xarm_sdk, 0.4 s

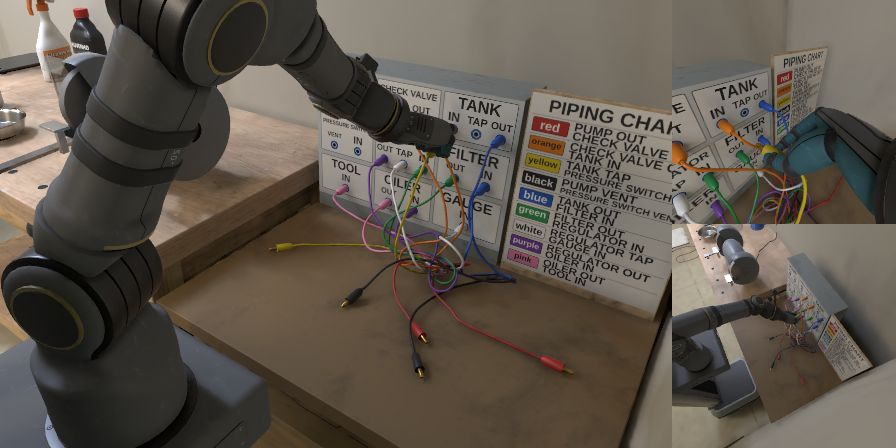R 572 -83 231, 64 22 -73, 32 -95 0, 2, tips 19 28 104, 14 47 106, 5 38 52. Base. Camera -118 -407 550, 69 51 -51, 59 -81 -1
arm.set_servo_cartesian([572.0, -82.5, 231.3, 179.6, -42.7, 19.1])
arm.set_gripper_position(22)
arm.move_thumb(19.4, 27.9, 104.4)
arm.move_index(14.0, 47.5, 105.7)
arm.move_middle(5.4, 37.7, 52.2)
base.move(0.0, 0.0, 0.0)

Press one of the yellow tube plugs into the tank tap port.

arm.set_servo_cartesian([617.4, -105.2, 236.2, 180.1, -41.9, -0.4])
arm.set_gripper_position(0)
arm.move_thumb(16.4, 47.9, 96.4)
arm.move_index(17.2, 27.0, 95.9)
arm.move_middle(5.4, 37.8, 53.0)
